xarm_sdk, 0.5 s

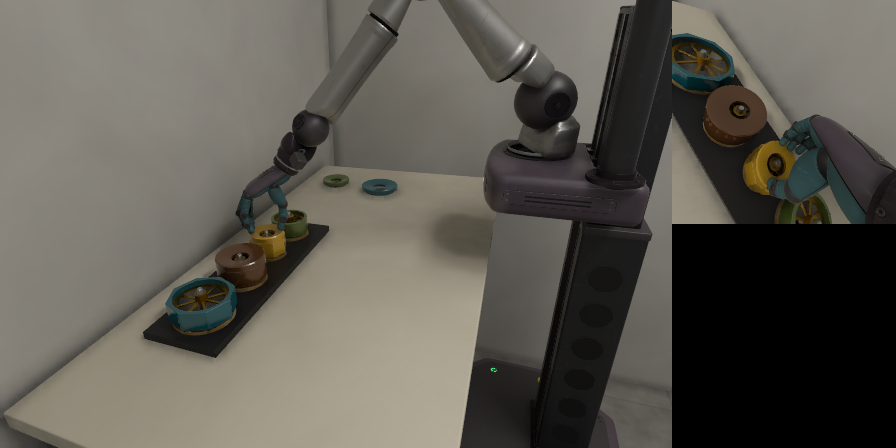R 594 248 86, 0 1 -100, 90 44 1, 49, tips 15 14 124, 21 78 125, 4 79 125, -12 80 122, -27 82 109. Base. Camera 111 988 490, 35 -83 -42, -93 -37 -5
arm.set_servo_cartesian([593.6, 247.8, 86.2, 179.6, -0.2, 115.9])
arm.set_gripper_position(434)
arm.move_thumb(15.2, 14.3, 124.2)
arm.move_index(21.2, 78.0, 125.3)
arm.move_middle(3.9, 78.6, 125.0)
arm.move_ring(-12.5, 80.2, 121.8)
arm.move_little(-27.4, 82.0, 109.2)
base.move(0.0, 0.0, 0.0)

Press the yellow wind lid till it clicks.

arm.set_servo_cartesian([592.6, 247.5, 93.2, 179.9, -0.1, 116.0])
arm.set_gripper_position(451)
arm.move_thumb(15.5, 14.6, 124.3)
arm.move_index(21.2, 79.3, 126.1)
arm.move_middle(3.9, 79.8, 125.1)
arm.move_ring(-12.5, 80.0, 121.8)
arm.move_little(-27.2, 82.3, 109.0)
base.move(0.0, 0.2, 0.0)
